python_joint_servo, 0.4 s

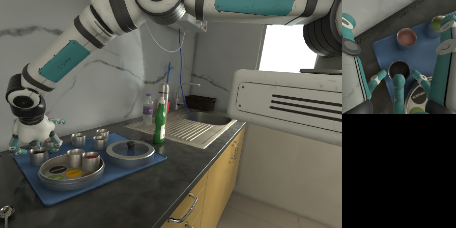R joints -37 79 52 132 -39 56, 748 366 912, 54 -19 -82, -82 -34 -46, 104, tips 0 -118 127, 112 -36 130, 24 33 147, 12 -17 93, -39 -13 147. Torso joints 854. Base. Camera 7 502 1204, 68 -70 -22, -70 -71 9
arm.servo_j([-0.639, 1.371, 0.906, 2.296, -0.678, 0.970])
arm.gripper.move(0.104)
arm.move_thumb(0.000, -0.118, 0.127)
arm.move_index(0.112, -0.036, 0.130)
arm.move_middle(0.024, 0.033, 0.147)
arm.move_ring(0.012, -0.017, 0.093)
arm.move_little(-0.039, -0.013, 0.147)
torso.move(0.854)
base.move(0.000, 0.000, 0.000)

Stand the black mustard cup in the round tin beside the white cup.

arm.servo_j([-0.639, 1.378, 0.903, 2.292, -0.675, 0.975])
arm.move_thumb(0.000, -0.118, 0.128)
arm.move_index(0.112, -0.036, 0.129)
arm.move_ring(0.012, -0.017, 0.094)
